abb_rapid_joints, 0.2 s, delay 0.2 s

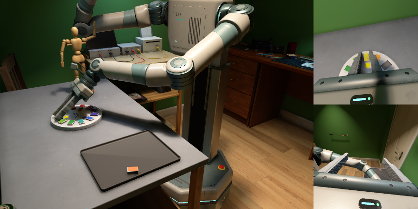R joints 69 49 -11 137 -72 67 25, 411 -117 530, 28 93 -22, 95 -31 -10, 128. L joints 67 -1 -85 74 -157 63 66, 769 -187 35, 71 -26 -66, -34 -94 0, 27. Torso joints 696. Base. Camera 1177 674 495, -70 -58 -42, -64 77 1
T_ROB_R: MoveAbsJ [69.1,48.8,-11.1,137.4,-72.4,66.7,24.6], vmax, fine, tool0;
T_ROB_R: g_MoveTo 128.0;
T_ROB_L: MoveAbsJ [67.1,-1.2,-84.8,74.5,-157.1,63.5,66.0], vmax, fine, tool0;
T_ROB_L: g_MoveTo 26.8;
Set_torso [695.7];
Set_base [0.0,0.0,0.0];

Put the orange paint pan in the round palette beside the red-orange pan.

T_ROB_L: MoveAbsJ [68.7,-0.4,-84.6,76.3,-155.4,64.8,65.7], vmax, fine, tool0;
